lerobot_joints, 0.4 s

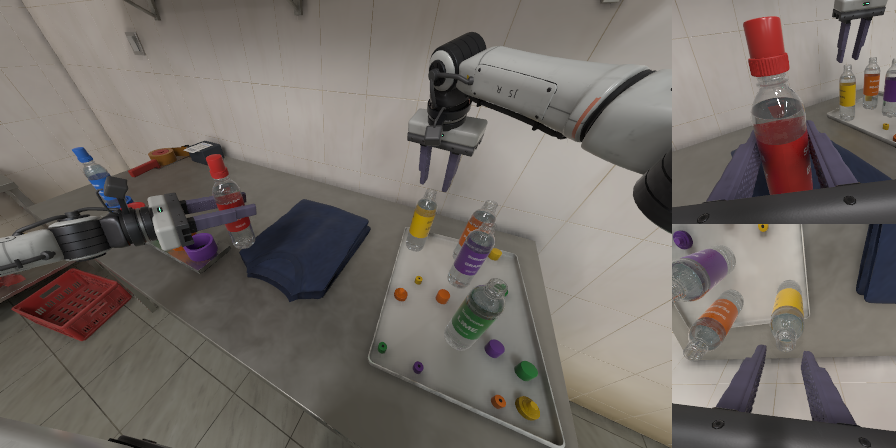R joints 107 0 -103 38 -89 86 -117, 682 -100 231, 33 -16 -93, 45 89 0, 44. L joints 82 97 -101 115 13 20 -114, 510 319 212, 77 -61 -17, -62 -78 0, 50. Torso joints 346. Base. Head 14 40. Camera 153 20 505, 74 18 -64, 24 -97 0
{"right_j1.pos": 106.8, "right_j2.pos": -0.1, "right_j3.pos": -102.7, "right_j4.pos": 37.7, "right_j5.pos": -89.0, "right_j6.pos": 86.1, "right_j7.pos": -116.6, "right_grip.pos": 35, "left_j1.pos": 82.5, "left_j2.pos": 96.6, "left_j3.pos": -101.3, "left_j4.pos": 114.6, "left_j5.pos": 12.7, "left_j6.pos": 20.4, "left_j7.pos": -114.4, "left_grip.pos": 39, "t1.pos": 346.1, "forward.pos": 0.0, "left.pos": 0.0, "turn_left.pos": 0.0, "pan.pos": 13.7, "tilt.pos": 40.1}

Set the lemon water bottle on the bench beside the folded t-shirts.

{"right_j1.pos": 106.8, "right_j2.pos": 0.2, "right_j3.pos": -103.1, "right_j4.pos": 38.5, "right_j5.pos": -89.1, "right_j6.pos": 85.4, "right_j7.pos": -116.1, "right_grip.pos": 35, "left_j1.pos": 106.7, "left_j2.pos": 99.7, "left_j3.pos": -122.5, "left_j4.pos": 110.3, "left_j5.pos": 28.7, "left_j6.pos": 7.1, "left_j7.pos": -128.2, "left_grip.pos": 36, "t1.pos": 346.5, "forward.pos": -0.1, "left.pos": 0.0, "turn_left.pos": 0.0, "pan.pos": 13.9, "tilt.pos": 40.1}
